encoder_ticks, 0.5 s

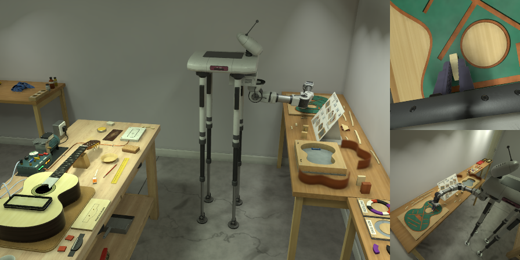R joints 1 83 -86 87 -94 67 -8, 662 482 61, -1 45 -90, 100 4 0, 13. Torso joints 686. Base. Camera 349 -2731 1256, -19 88 -43, 98 21 -1
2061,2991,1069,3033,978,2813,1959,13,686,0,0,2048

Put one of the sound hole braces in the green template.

2070,2973,1052,3037,963,2795,1956,0,686,0,0,2048
